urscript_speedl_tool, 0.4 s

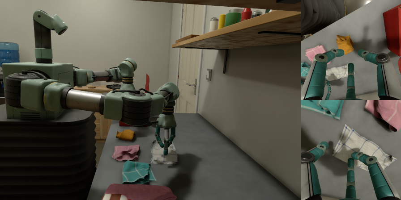R 81 377 857, 0 100 0, 2 0 100, 43, tips 0 -69 147, 9 5 147, -8 5 147. L -117 284 1103, 0 100 0, -17 0 99, 40, tips 0 28 147, 24 -14 147, -24 -14 147. Base. Camera 443, 1 20 98, 100 -4 0

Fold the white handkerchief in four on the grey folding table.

speedl(in_tool([0.001, 0.021, 0.035, 0.10, -0.01, 0.00]), a=5) # right
rq_move(177) # right
set_thumb([0.000, 0.000, 0.000]) # right
set_index([0.000, 0.000, 0.000]) # right
set_middle([0.000, 0.000, 0.000]) # right
speedl(in_tool([0.000, 0.000, 0.000, 0.00, 0.00, 0.00]), a=5) # left
rq_move(183) # left
set_thumb([0.000, 0.000, 0.000]) # left
set_index([0.000, 0.000, 0.000]) # left
set_middle([0.000, 0.000, 0.000]) # left
set_base([0.000, 0.000, 0.000])
